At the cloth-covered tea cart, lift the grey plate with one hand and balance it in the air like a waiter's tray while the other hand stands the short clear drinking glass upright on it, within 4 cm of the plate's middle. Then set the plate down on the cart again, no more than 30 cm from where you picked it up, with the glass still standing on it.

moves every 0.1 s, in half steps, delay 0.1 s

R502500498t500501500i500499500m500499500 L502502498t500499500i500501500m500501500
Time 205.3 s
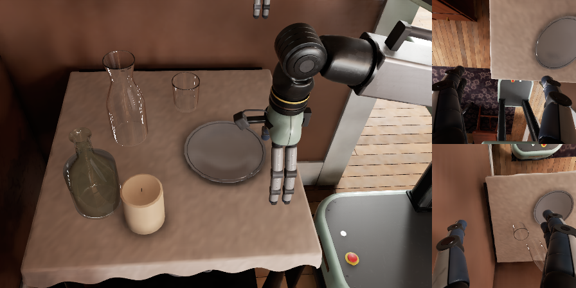C547 R536628501500600500510500400126t500425646i512574647m488574647e560575492 L538640371500600500490500600126t500575645i512426647m488426647e562587370

R494502489500502502500t500511500i500489500m500489500 L500516502505496503500t500488500i500512500m500512500
R483506473503506504500t500506503i500495502m500495502 L501536508514492510500
R467516453503512508500t500503500i500496500m500496500 L505556515525488516500t500489500i500511500m500511500
R456526437504514509500t500501499i500497499m500497499 L506568523532484521500t500492499i500511499m500511499
R450538428504516509500t500500498i500498499m500498499 L509572529536482522500t500494500i500511500m500511500
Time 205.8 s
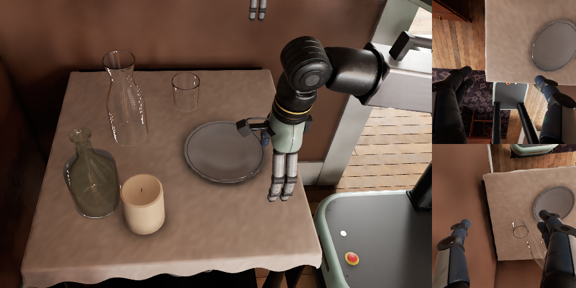C547 R532630496497600501505501400117t500432647i512566648m488566648e558576487 L538647373493599510486489598105t500561646i512440647m488440647e567593367

R448550424504516509500t500502499i500498499m500498499 L510572533538482522500t500494500i500511500m500511500
R448564424504516509500t500503500i500501500m500501500 L510570533538482522500t500494500i500505500m500505500
R450576426504514509500t500509502i500493501m500493501 L510566535540482521500t500493500i500505500m500505500
R453586431502512510500t500502500i500499500m500499500 L511562537540482521500t500492500i500504500m500504500
R458594438502512510500t500505501i500495501m500495501 L513558538542482519500t500501500i500503500m500503500
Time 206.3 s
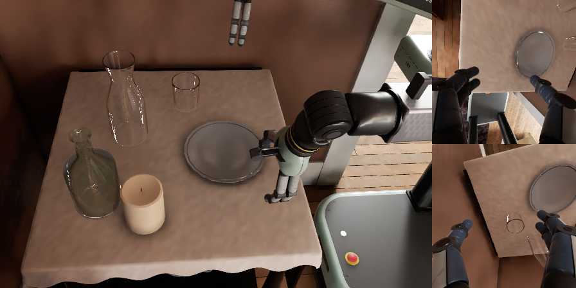C547 R522642482492600504494504400106t500438647i512561648m488561648e552587474 L539660381476591533477462590084t500552646i512451647m488451647e578608363

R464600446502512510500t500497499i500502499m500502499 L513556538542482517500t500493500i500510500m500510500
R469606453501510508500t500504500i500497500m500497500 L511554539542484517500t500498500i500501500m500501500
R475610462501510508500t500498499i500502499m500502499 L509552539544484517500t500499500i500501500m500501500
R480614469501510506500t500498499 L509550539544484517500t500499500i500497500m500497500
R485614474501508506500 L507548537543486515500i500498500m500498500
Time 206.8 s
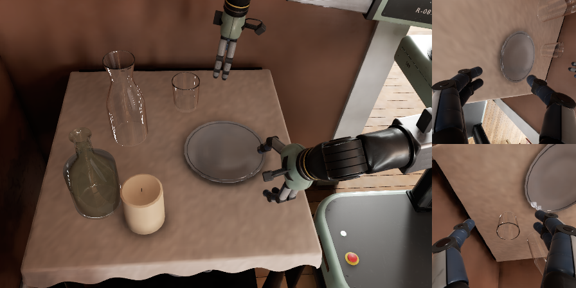C547 R516662473487599506487505401107t500438646i512561647m488561647e549604466 L541670390462575554474435572078t500549646i512455647m488455647e589624360

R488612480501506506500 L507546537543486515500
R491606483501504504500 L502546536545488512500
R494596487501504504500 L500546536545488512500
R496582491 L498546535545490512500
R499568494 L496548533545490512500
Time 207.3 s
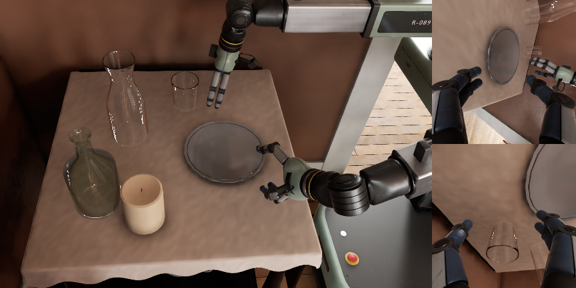C547 R514683471484599507483505402110t500436646i512563647m488563647e548621464 L541678398451552570476415546077t500548646i512454647m488454647e595642360

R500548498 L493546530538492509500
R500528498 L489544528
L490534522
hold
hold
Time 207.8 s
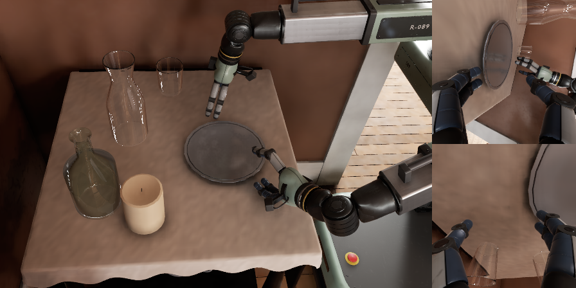C547 R513689470484598507483505402110t500436646i512563647m488563647e548626464 L539685404446538575478407531077t500548646i512454647m488454647e594654361

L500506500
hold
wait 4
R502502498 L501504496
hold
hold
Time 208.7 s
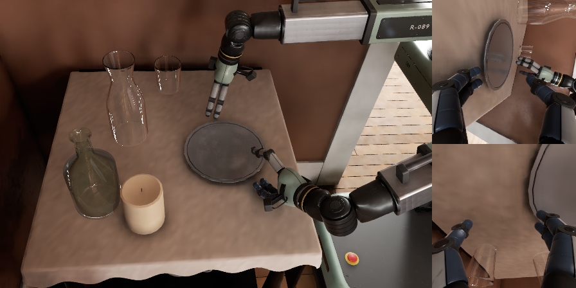C547 R514689470484598507483505402110t500436646i512563647m488563647e549626464 L539686404446538575478407531077t500548646i512454647m488454647e594655361

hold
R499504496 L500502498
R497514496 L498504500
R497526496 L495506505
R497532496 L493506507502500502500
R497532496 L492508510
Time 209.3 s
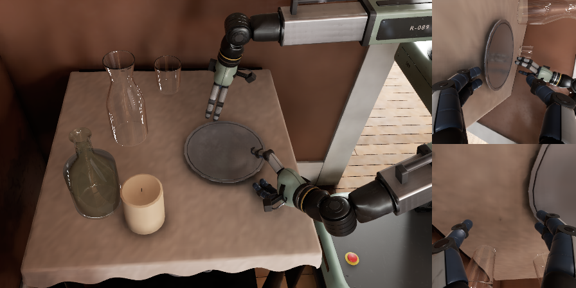C547 R513691470484598507483505402110t500436646i512563647m488563647e548629463 L539686404446538575478407531077t500548646i512454647m488454647e594655362

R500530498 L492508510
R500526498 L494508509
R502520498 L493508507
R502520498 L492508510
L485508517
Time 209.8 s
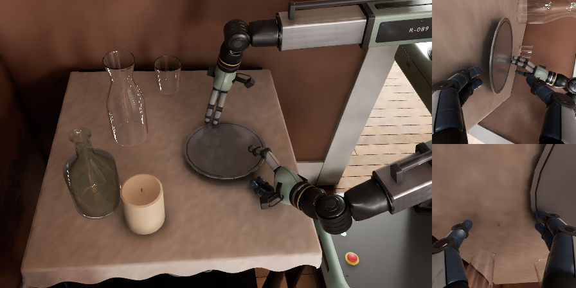C547 R513695470484598507483504402109t500436646i512562646m488563647e548632464 L537687407446537576479407530077t500548646i512454647m488454647e592656363

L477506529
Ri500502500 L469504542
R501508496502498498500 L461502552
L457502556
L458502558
